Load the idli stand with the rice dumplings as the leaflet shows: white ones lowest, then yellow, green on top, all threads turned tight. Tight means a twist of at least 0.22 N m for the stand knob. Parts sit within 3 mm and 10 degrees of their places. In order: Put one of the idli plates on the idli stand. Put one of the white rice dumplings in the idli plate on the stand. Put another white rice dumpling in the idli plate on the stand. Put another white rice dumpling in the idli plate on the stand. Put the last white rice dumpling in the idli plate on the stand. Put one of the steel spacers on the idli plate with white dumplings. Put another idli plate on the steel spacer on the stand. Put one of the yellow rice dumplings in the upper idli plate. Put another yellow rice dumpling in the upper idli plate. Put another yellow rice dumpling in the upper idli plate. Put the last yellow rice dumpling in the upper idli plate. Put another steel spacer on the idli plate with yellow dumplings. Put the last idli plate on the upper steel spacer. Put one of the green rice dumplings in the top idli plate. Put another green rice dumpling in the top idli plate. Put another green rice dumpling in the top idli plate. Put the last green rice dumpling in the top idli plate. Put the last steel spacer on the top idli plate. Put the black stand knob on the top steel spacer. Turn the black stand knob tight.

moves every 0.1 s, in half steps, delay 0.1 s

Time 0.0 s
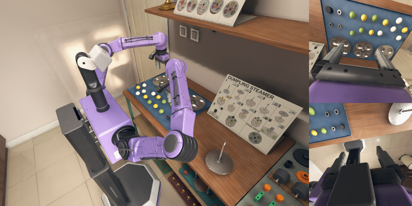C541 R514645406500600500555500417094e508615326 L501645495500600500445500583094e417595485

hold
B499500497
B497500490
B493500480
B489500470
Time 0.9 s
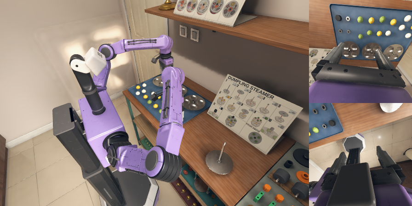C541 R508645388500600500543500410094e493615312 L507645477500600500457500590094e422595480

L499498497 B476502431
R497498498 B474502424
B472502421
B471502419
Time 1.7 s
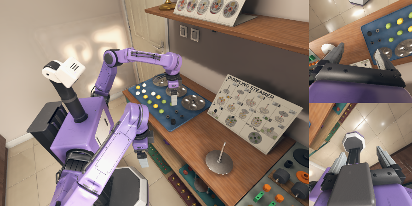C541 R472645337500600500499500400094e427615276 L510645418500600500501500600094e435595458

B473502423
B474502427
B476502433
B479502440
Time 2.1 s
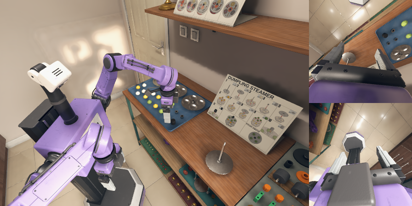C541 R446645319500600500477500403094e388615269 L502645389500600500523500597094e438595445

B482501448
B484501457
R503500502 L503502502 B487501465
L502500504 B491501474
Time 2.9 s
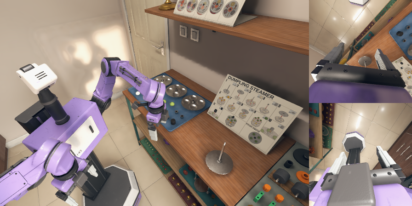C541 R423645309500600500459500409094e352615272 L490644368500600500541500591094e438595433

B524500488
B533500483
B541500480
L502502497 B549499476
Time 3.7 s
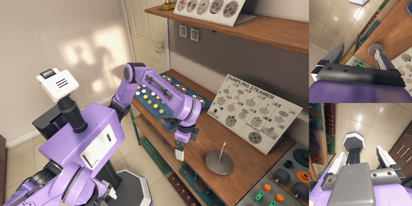C541 R445645288500600500450500413094e369615259 L518644340500600499550500587094e469594413

B571498469
B572498468
R497500501 B572498469
B570498470
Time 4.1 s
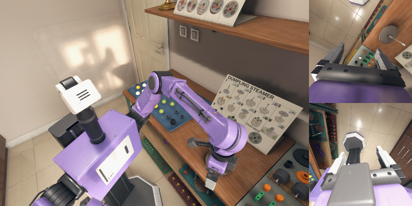C541 R462645267500600500443500418094e384615246 L539645312500600500557500582094e497595389

B566498471
B562498473
B557498476
B550498479
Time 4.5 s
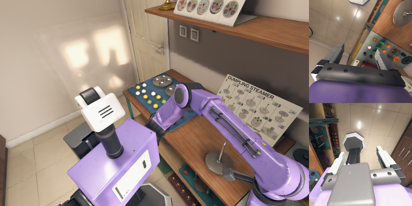C541 R476645247500600500436500423094e396615232 L557645285500600500564500577094e521595365

B543499483
R498498503 B535499487
B526499490
B516499494
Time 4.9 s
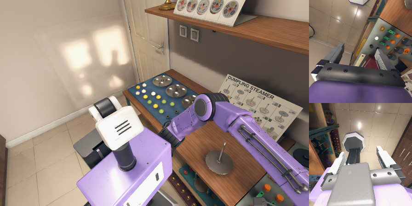C541 R484645234500600500432500426094e404615222 L566645268500600500568500573094e536595348

hold
B501499505
B499499513
B499499523
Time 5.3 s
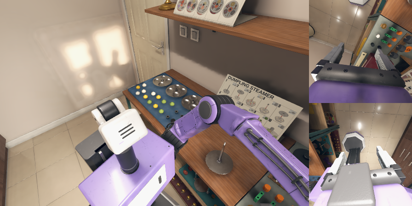C541 R485645232500600500432500426094e406615220 L568645267500600500568500573094e539595345

L504502501 B500499533
R504500501 L503500502 B500499541
L502500504 B500499550
B500499557
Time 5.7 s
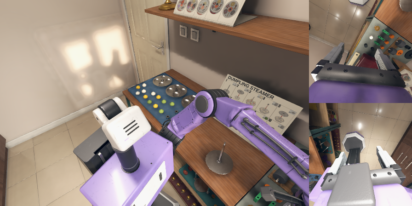C541 R496645236500600500440500420094e416615216 L574645279500600500560500580094e538595353

R501500503 B500499564
R502500501 B500499570
L502500501 B500499575
R502500501 B500499579
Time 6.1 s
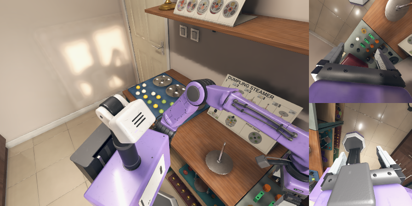C541 R513645246500600500457500410094e438615211 L582645303500600500544500590094e533594368

B500499582
B501499583
B501499584
B501499584
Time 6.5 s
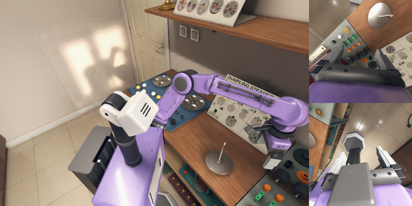C541 R533645263500600500479500402094e467615211 L586645335500600500521500598094e522594386

L499500502 B500499583
B500499580
B501499576
L498498499 B501499571
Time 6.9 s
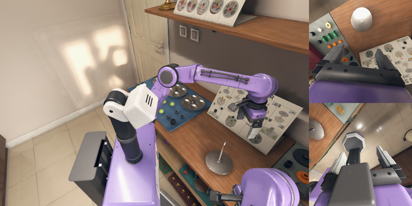C541 R547645285500600500503500400094e496615218 L581645367500600500497500600094e507594401

B501499566
B501499559
B501499551
B500499544
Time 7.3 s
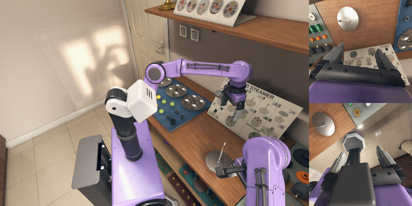C541 R554645303500600500522500402094e518615229 L573645390500600500479501598094e493594410

B500499535
L499500497 B501499525
R499500497 B501499515
R501500496 L503500495 B501499507
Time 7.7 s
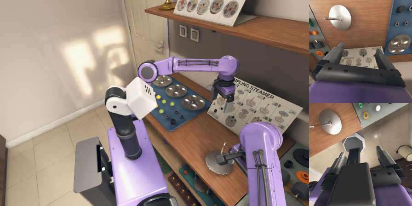C541 R557645312500600500531500405094e529615237 L567644401500600499470501595094e485594414

hold
hold
hold
hold
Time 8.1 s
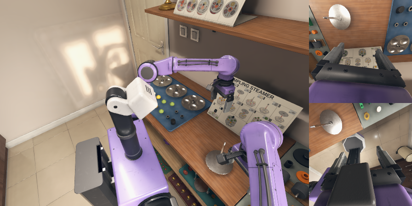C541 R557645313500600500531500405094e530615237 L567644401500600500469500595094e484594414

hold
R500496500 L500496500 B500500500
R500484500e500486500 L500484500e500486500
R500468500e500468500 L500468500e500468500
R500450500e500450500 L500450500e500452500
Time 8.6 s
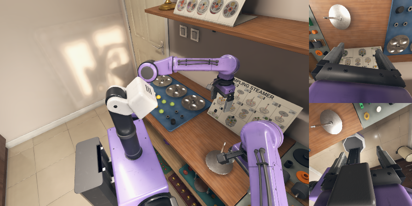C541 R557644313500600500531500405094e530615237 L567643401500600500469500595094e484594414

R500436500e496440502 L500436500e499444497
R500432500e496438502 L498432499e499444497
R500438500e499442502 L500436500e499444497
R497442501e500444500 L500442500e500444500
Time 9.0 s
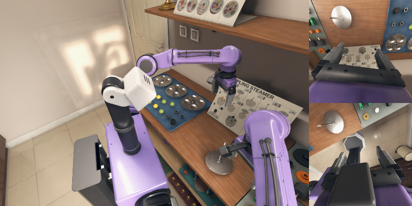C541 R557634313500600500531500405094e529606238 L567633401500600500469500595094e484586414

R499444502e500444500 L500444500e500444500
R500446500e500446500 L500448500e499444502
R500446500e500446500 L499446502e499444502
R500452500e501448498 L499452502e499444502
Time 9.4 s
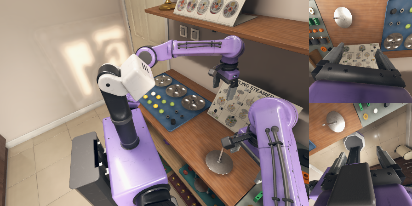C541 R557625313500600500531500405094e529597238 L567624401500600500469500595094e484577414

R500464500e503456495 L500462500e501450503
L500480500
R500492500
hold
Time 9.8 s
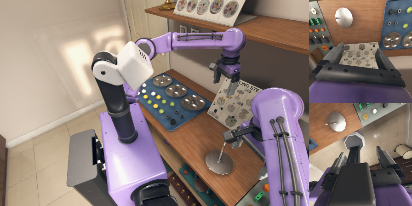C541 R557619313500600500531500405094e530589237 L567619401500600500469500595094e484569414

hold
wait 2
L499500497498500499500
L502502489494498498500
L506504480488496496500
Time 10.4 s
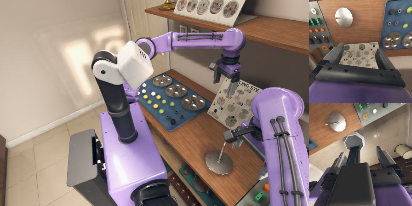C541 R557619313500600500531500405094e530589237 L567619401500600500469501595094e484569414

L512506465482494495500
L515508450472490491500
L521508434465486488500
L526504421456482487500
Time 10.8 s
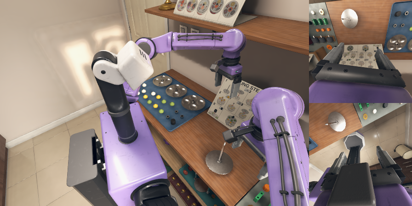C541 R557619313500600500531500405094e530589237 L569620396503600491466510594094e484569415

L529498408447478485500
L533488399440472485500
L538476395434468483500
L542462393428462484500
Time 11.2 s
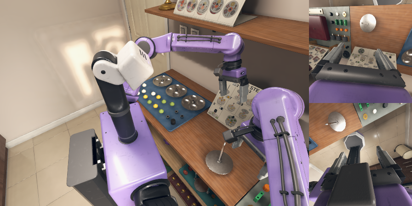C541 R557619313500600500531500405094e530589237 L573620383513593466458537583094e484570419

L546448398423456485500
L549434408418452489500
L552422424415446493500
L556414444413440496500e490520549
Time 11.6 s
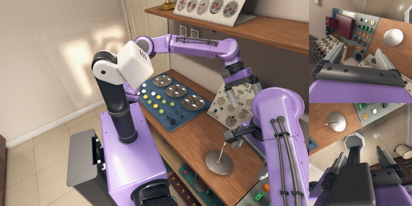C541 R557619313500600500531500405094e530589237 L581613366531571437446568550094e483571424

L557410467411436502500
L555412491412432507500
L554422517413428513500
L548436540417426518500
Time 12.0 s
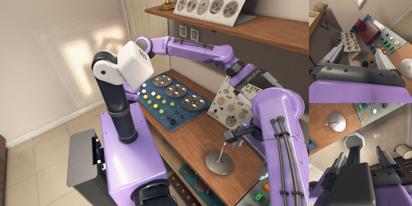C541 R557619313500600500531500405094e530589237 L590599358555537425439579493094e481574431

L540454562418424524500
L532474578422424529500
L520498591427424535500
L506520597432424538500e483526542
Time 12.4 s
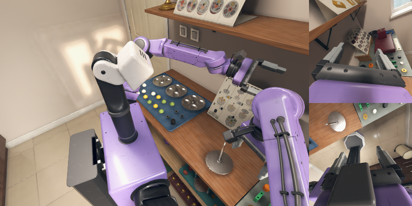C541 R557619313500600500531500405094e530589237 L597590366581514443446555436094e479577438

L492550596442426542500e487528540
L479584590454430546500e492530536
L466610584465436551500e495526528
L452624576475440553500e497522522
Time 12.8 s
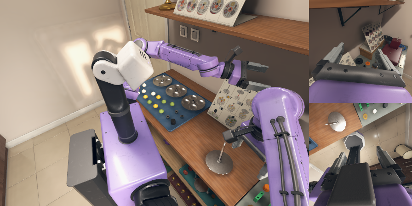C541 R557619313500600500531500405094e530589237 L597596382595519474471517406094e477582445

L437626566481444555500e498518520
L426622558484450555500e498516518
L418614548488454553500e499516516
L416602541490460549500e498516513
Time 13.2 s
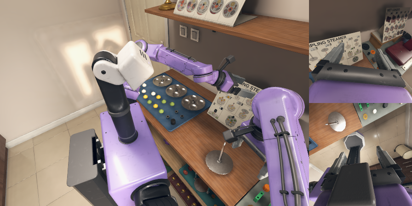C541 R557619313500600500531500405094e530589237 L588616393590545500500499400094e476585449

L416590534494464544500e499514512
L420578528496470541500e499512509
L429562522498476535500e500508507
L441548515498480530500e499504504
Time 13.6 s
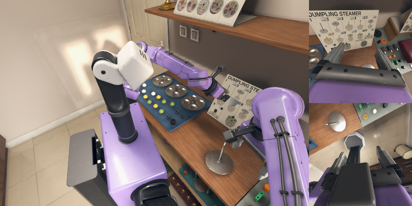C541 R557619313500600500531500405094e530589237 L575632399574566514522497402094e475588451

L453536511499486523500e501504503
L468524507499490516500e501504503
L482514505
hold
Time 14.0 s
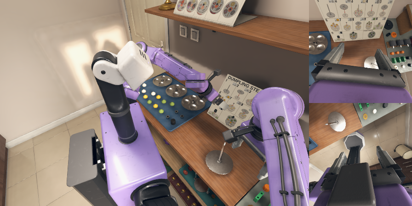C541 R557619313500600500531500405094e530589237 L566638401562576520531499405094e475589452

L497502501
hold
hold
L495500482
L487504462501502498500
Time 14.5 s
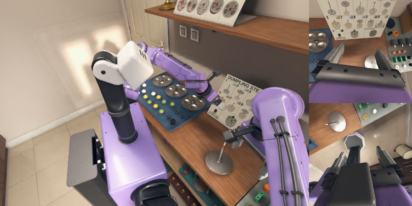C541 R557619313500600500531500405094e530589237 L565639402561577520532500405094e475589452

L478512434502504497500
L469522411502506497500
L464538397502506497500
L463552392502506497500
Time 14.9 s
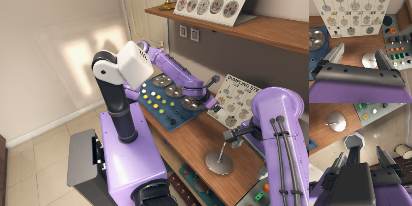C541 R557619313500600500531500405094e530589237 L562641391562576520530500405094e478587449

L463568392501506496500
L464578397501506496500
L465588403499506497500
L468592410499506497500
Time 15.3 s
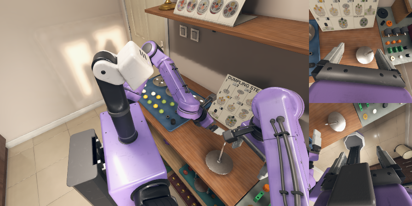C541 R557619313500600500531500405094e530589237 L556652374565574519527501404094e488584438

L470598414499506497500
L472602417499506497500
L475602424499506497500
L476598432
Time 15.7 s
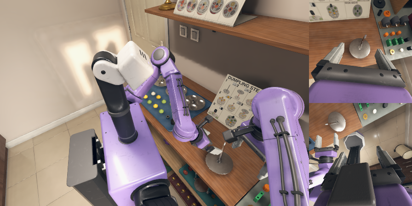C541 R557619313500600500531500405094e530589237 L551668360566573517524500403094e501586425

L479580446501504498500
L484560460
L490536476
hold
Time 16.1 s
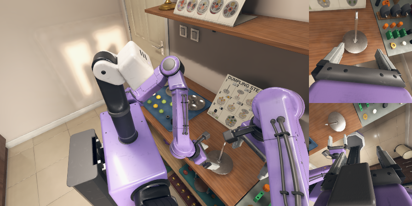C541 R557619313500600500531500405094e530589237 L548681351567572516523501403094e510592411

hold
hold
hold
hold
L512502508
